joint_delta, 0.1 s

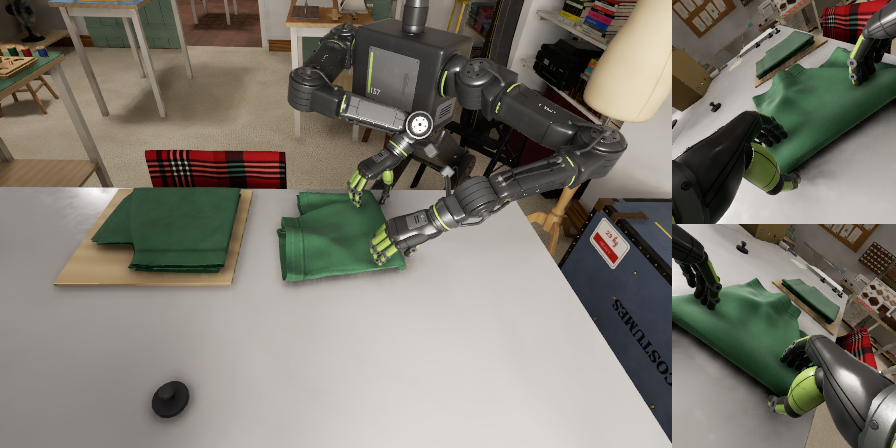R joints 86 -20 -102 100 -126 115 -33, 335 143 25, 18 6 -98, 87 -47 13, 55, tips 15 12 124, 21 82 125, 4 82 125, -13 83 122, -28 85 109. L joints 59 79 -69 108 105 -43 -24, 443 292 24, 0 -18 -98, -73 68 -12, 56, tips 15 -11 124, 21 -82 125, 4 -82 125, -13 -82 122, -28 -85 109. Torso joints 270. Base. Camera 982 583 618, -57 -49 -66, -67 74 3

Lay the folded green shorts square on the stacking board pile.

R499501497500499498501501t500500500i500500500m500500500r500500500l500500500 L498500499499500502498501t500500500i500500500m500500500r500500500l500500500 B500500500
